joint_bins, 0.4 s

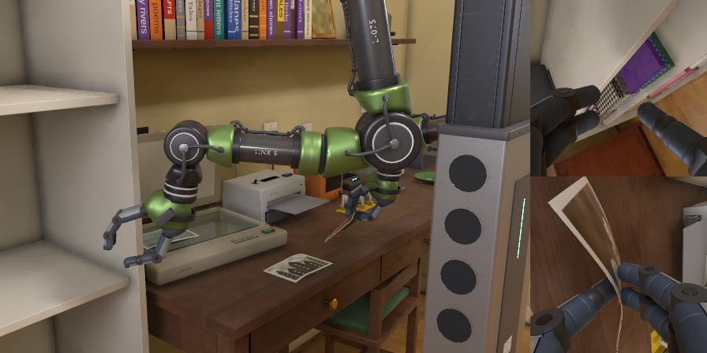R joints -11 -40 115 1 -73 14, 283 -199 95, 67 -1 -74, 74 -5 67, 0, tips 0 -7 147, 12 8 148, -12 7 148. L joints 40 -20 115 0 -85 0, 369 465 170, 58 50 -64, -49 -42 -77, 31, tips 0 24 146, 12 -23 147, -12 -23 147. Torso joints 759. Camera -445 1027 546, 63 -74 -24, -76 -64 0

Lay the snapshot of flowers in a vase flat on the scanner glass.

97 170 121 134 99 171 0 128 128 128 128 128 128 128 128 128 128 128 128 128 128 128 62 128 128 128 128 128 128 128 128 128 128
